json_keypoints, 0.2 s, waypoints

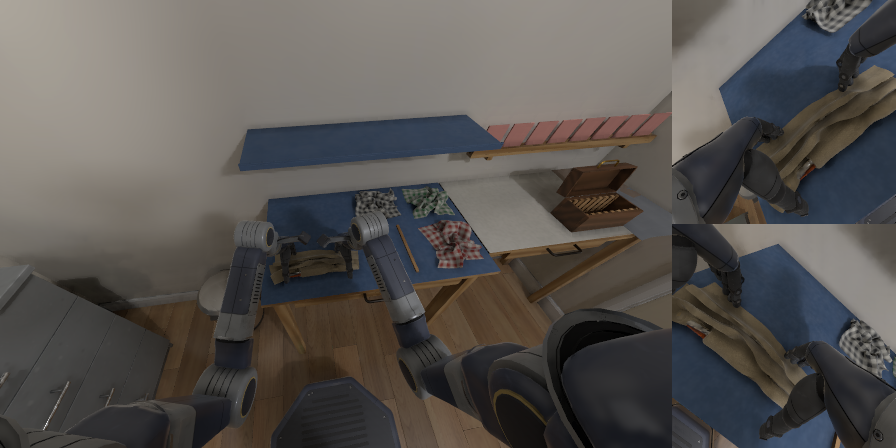R 481 -93 829, -24 5 -97, 96 14 -23, 96, tips 15 -12 123, 21 106 124, 4 105 125, -13 107 122, -28 104 102. L 495 77 829, -24 -5 -97, -96 14 23, 96, tips 15 12 123, 21 -105 125, 4 -106 125, -13 -107 122, -28 -104 102. Base. Head -9 49. Camera 109 -12 1443, 65 -10 -75, -15 -99 0
{"right": {"points": [509.9, -99.1, 945.5, 425.2, -101.4, 842.6, 536.8, -84.6, 815.8], "thumb": [15.0, -11.9, 122.9], "index": [21.1, 105.7, 124.2], "middle": [4.2, 105.3, 125.2], "ring": [-12.6, 106.5, 122.0], "little": [-27.7, 104.2, 102.2]}, "left": {"points": [523.9, 83.7, 945.6, 438.8, 85.1, 842.9, 550.5, 69.2, 815.8], "thumb": [14.7, 12.0, 122.9], "index": [20.7, -104.6, 124.6], "middle": [4.1, -106.2, 125.1], "ring": [-12.6, -106.9, 122.0], "little": [-28.1, -104.2, 102.3]}, "base": [0.0, 0.0, 0.000], "head": [-0.149, 0.849]}

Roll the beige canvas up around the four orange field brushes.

{"right": {"points": [520.3, -99.3, 943.8, 434.9, -101.4, 841.5, 546.4, -84.7, 813.9], "thumb": [15.1, -11.2, 123.3], "index": [21.1, 105.8, 124.3], "middle": [3.2, 108.3, 125.2], "ring": [-12.5, 106.7, 122.0], "little": [-27.6, 104.5, 102.5]}, "left": {"points": [535.7, 83.1, 943.9, 450.3, 85.1, 841.7, 561.2, 69.6, 813.9], "thumb": [14.8, 11.9, 123.2], "index": [20.7, -106.2, 124.3], "middle": [3.9, -108.4, 125.0], "ring": [-12.5, -106.9, 122.1], "little": [-27.9, -103.9, 102.0]}, "base": [0.1, 0.1, 0.000], "head": [-0.167, 0.855]}
